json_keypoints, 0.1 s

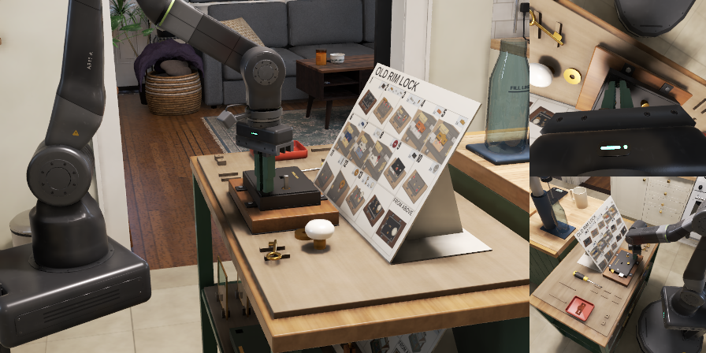R 367 -241 86, 0 0 -100, -11 99 0, 7. Base. Camera -429 -1302 542, 57 76 -31, 80 -61 -2
{"arm": {"points": [367.1, -241.3, 206.1, 368.2, -254.9, 86.1, 365.1, -227.7, 86.1]}, "base": [0.0, 0.0, 0.000]}

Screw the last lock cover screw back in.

{"arm": {"points": [366.6, -241.8, 206.8, 364.7, -262.7, 86.8, 367.6, -220.5, 86.9]}}
